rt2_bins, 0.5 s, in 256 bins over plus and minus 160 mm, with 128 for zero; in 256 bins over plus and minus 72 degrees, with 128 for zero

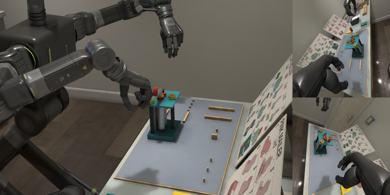R 481 -237 246, 0 0 -100, 65 76 0, 23, tips 15 28 124, 24 65 125, 6 65 125, -10 40 66, -21 39 60. L 448 237 240, -1 0 -100, -64 77 0, 40, tips 15 -19 124, 24 -74 125, 6 -74 125, -10 -40 66, -22 -39 59. Base. Camera 895 -1253 821, -31 84 -45, 94 32 -6

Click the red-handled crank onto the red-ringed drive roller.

1 128 128 128 128 128 128 195 128 128 128 128 128 128 128 128 128 128 128 128 128 128 128 128 128 128 128 128 128 149 128 128 128 128 128 128 128 128 128 128 128 128 128 128 128 128 128 128
